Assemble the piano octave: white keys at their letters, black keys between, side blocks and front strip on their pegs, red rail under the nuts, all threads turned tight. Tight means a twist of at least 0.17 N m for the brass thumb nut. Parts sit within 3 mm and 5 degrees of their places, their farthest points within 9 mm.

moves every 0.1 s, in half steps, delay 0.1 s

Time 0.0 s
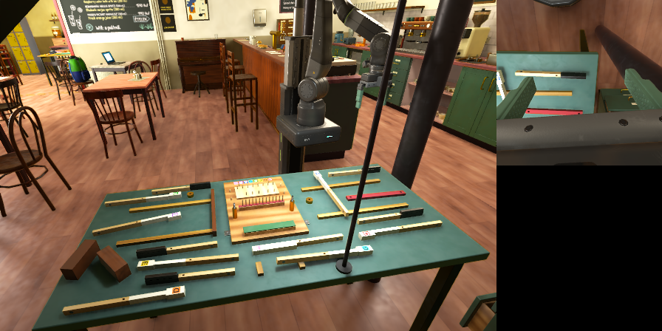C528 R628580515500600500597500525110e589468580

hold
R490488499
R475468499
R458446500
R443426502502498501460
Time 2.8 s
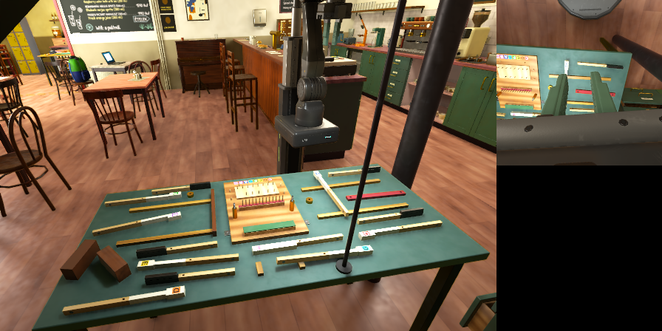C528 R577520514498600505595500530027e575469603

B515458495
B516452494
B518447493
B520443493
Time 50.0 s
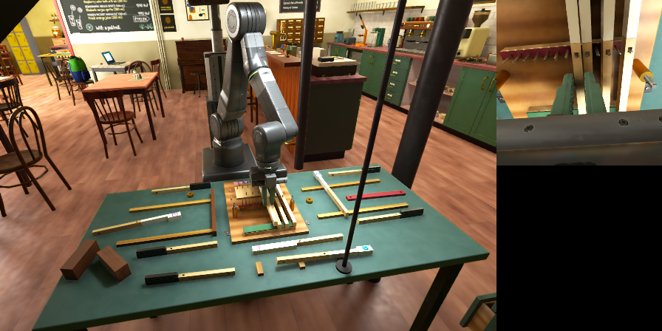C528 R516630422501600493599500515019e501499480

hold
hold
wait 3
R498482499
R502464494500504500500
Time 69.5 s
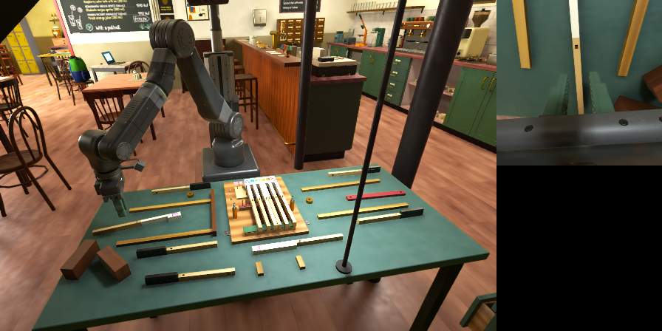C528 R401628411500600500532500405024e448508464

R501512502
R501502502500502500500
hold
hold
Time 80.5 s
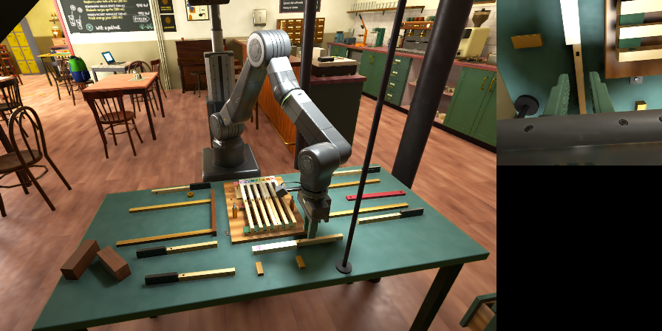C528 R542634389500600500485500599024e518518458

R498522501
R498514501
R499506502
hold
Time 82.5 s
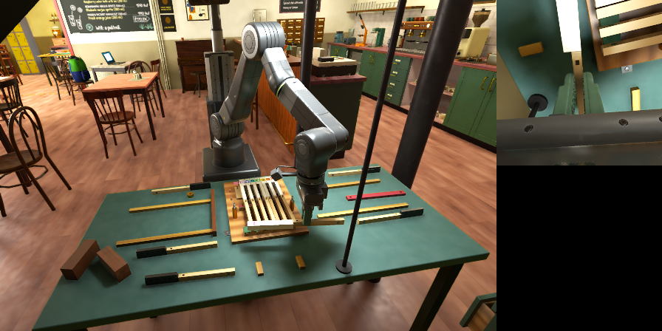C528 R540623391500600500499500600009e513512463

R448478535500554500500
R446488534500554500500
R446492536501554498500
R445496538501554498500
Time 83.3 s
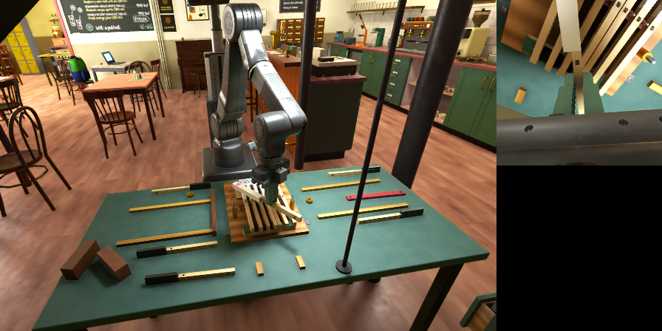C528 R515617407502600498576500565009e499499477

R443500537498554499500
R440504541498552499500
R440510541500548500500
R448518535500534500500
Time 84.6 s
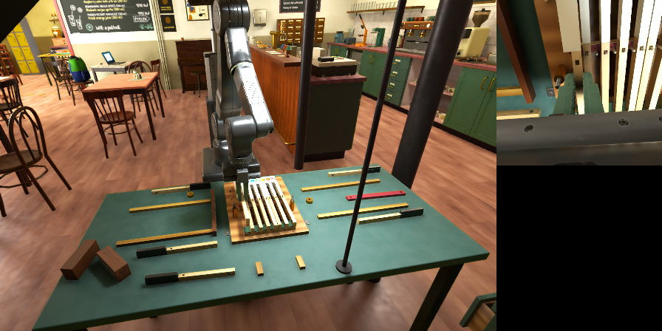C528 R495624421501600496599500515009e490495483

R502514501
R500514500
R499514502
R499514502
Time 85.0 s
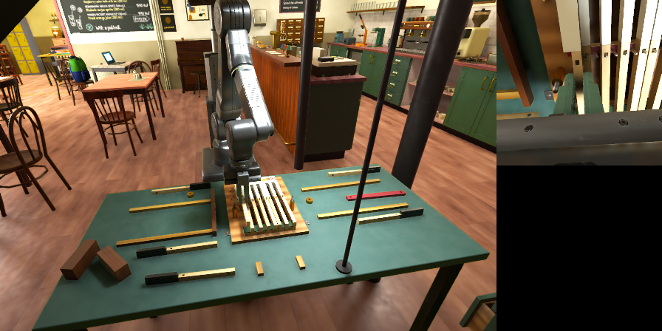C528 R495627421501600496599500516009e491496481

R499512502498500499500
R499510502496500499500
hold
hold
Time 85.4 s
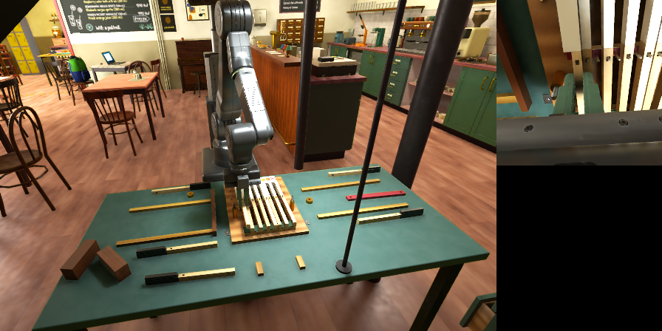C528 R495630421501600495599500515009e492497479

hold
R499500502500500500510
R499500502500500500504
hold
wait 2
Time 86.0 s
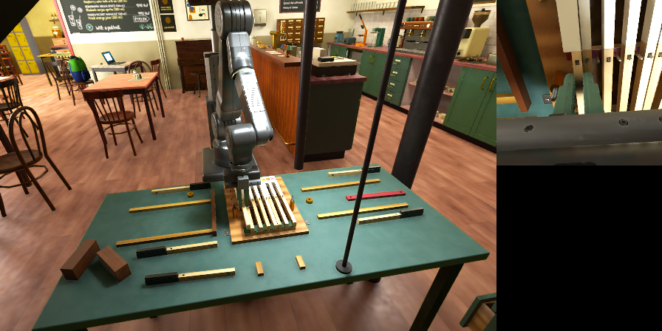C528 R495630421501600494599500516009e492497479

hold
hold
R499482502
R494464505500502500500
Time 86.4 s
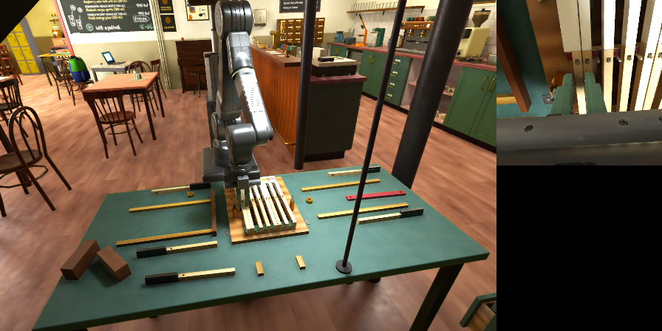C528 R495630421501600494599500516013e492497479

R473454519500512500500
R450456533500524500511
R434470545502538501500
R429484548502548501500
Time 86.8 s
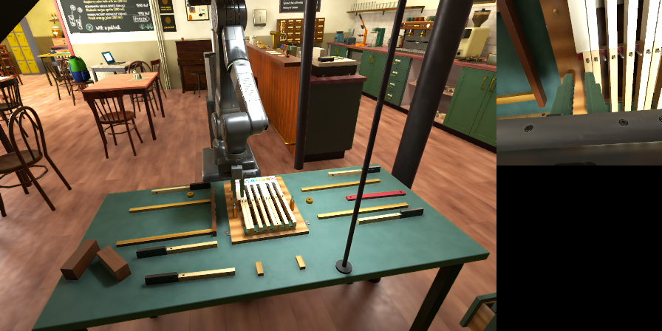C528 R491623423501600494600500509013e487493488

R431494548502552501500
R434498547502552501500
R434500545502554501500
R434500545502554501500
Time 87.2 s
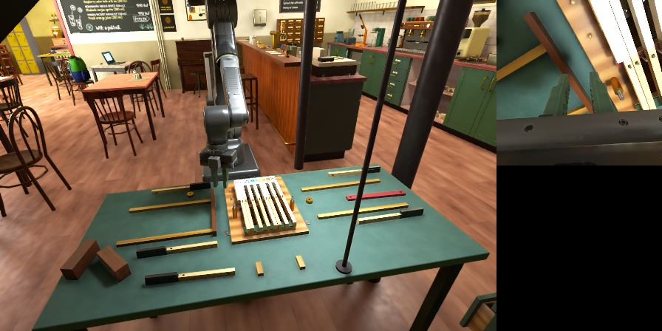C528 R474620435499600496595500469024e481491497

R434500545502552499500
R434498545502552499500
R436500546502554501500
R437500544502554501500
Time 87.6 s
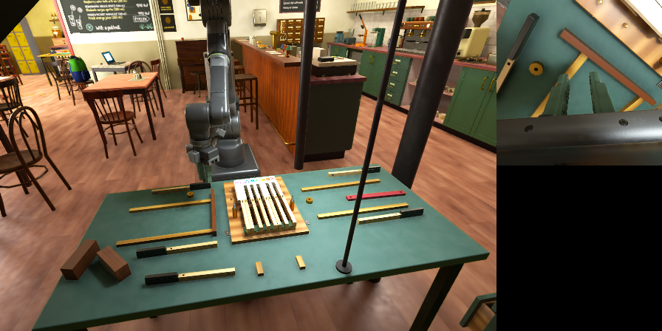C528 R460620445499600498574499433024e477490502

R435502543502552499500
R434504545502552499500
R436510546502548501500
R439518543500542500500
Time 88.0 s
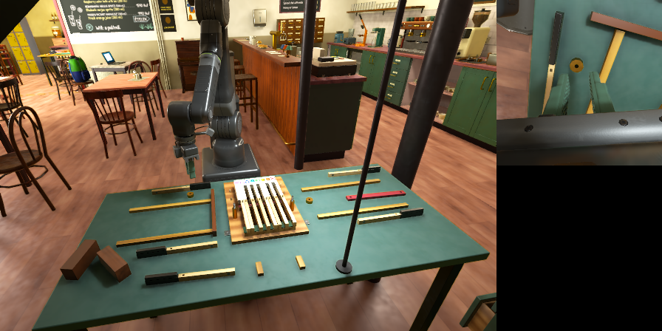C528 R446620455500600500542500409024e474489505

R453528532500530500500
R469536520502518501500
R485532508502510501500
R495522503499506502500
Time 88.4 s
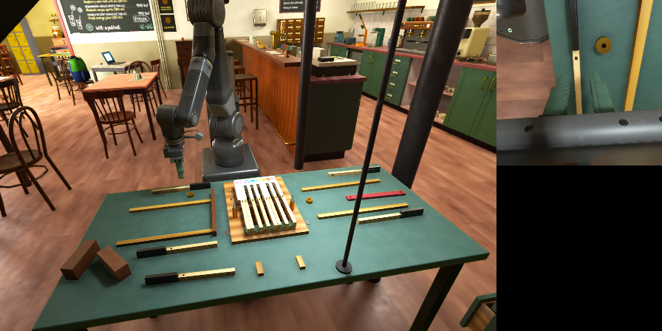C528 R435626462500600500519500402024e469490500

R501512502
R502504501500500500500
hold
hold
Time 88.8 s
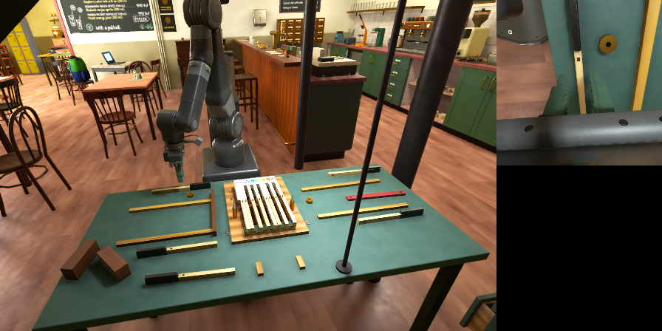C528 R435629463500600500516500401024e467491497

hold
hold
R502500501
hold
R502500501
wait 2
R488512499
R474524496
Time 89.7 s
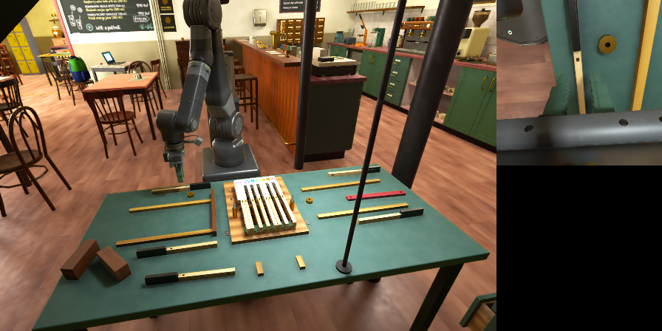C528 R434630462500600500516500401024e467491496

R470530495
R476530497
R485528500
R494524500
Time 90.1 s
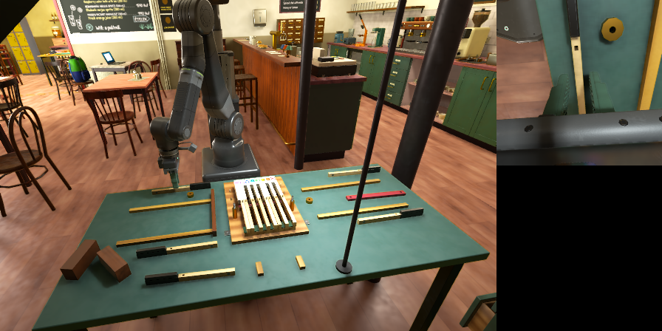C528 R429637462500600500516500401024e461494488

R498516499
R500510500
hold
hold
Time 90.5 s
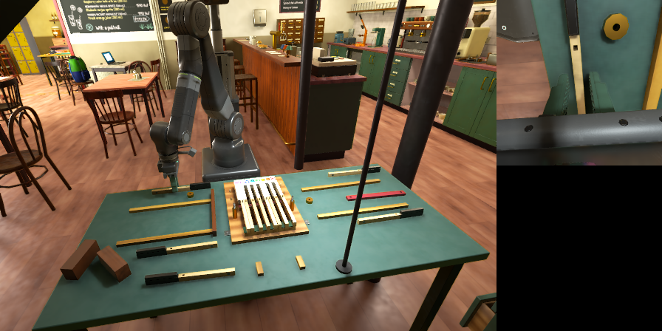C528 R428640462500600500516500401024e458496483

R502500501500500500476
hold
hold
hold
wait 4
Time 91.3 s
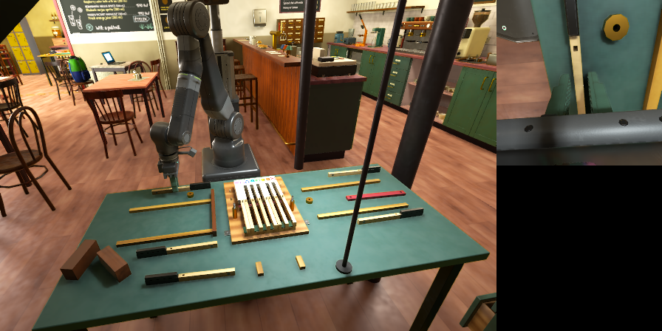C528 R428640462500600500516500401011e458496483

hold
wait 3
R499480502
R502456501
R506428500499496502500
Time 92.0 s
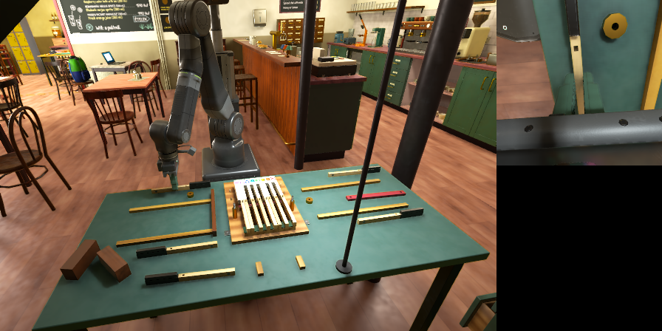C528 R428639462500600500516500401009e458496485

R518412495500490500500
R551418482500478500500
R585438467500464500500
R604466460499454502500
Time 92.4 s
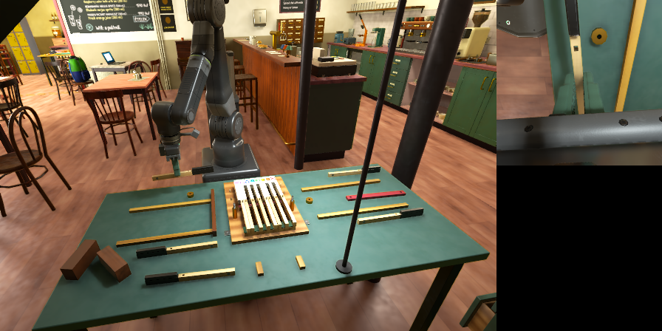C528 R436620459499600500528500404009e470490503

R609488457500448500500
R611498458500444500500
R611500456498444499500
R611502456498444499500
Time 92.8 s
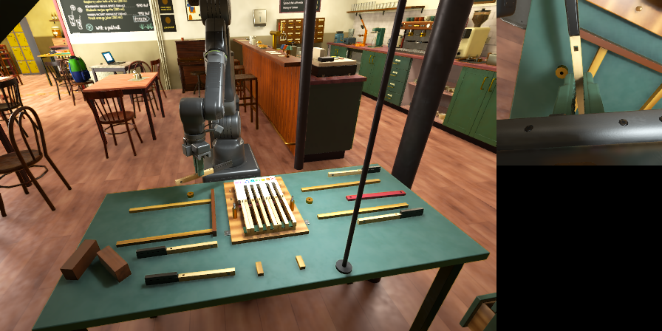C528 R459617449498600499563501422009e476489508

R611502456498444499500
R611502456499444498500
R611502456499444498500
R611502456498444499500
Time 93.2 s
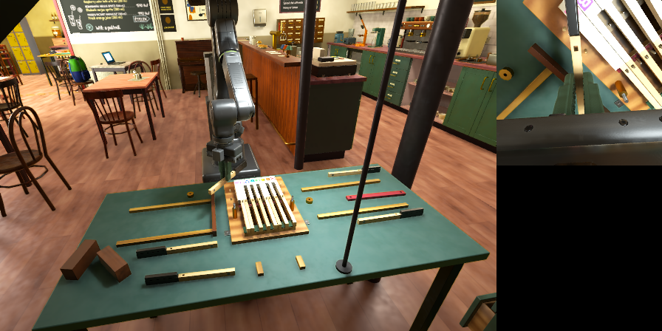C528 R483617439498600498589501455009e481489504

R611502456498444499500
R611502456498446499500
R609504455499450498500
R599508461499460498500
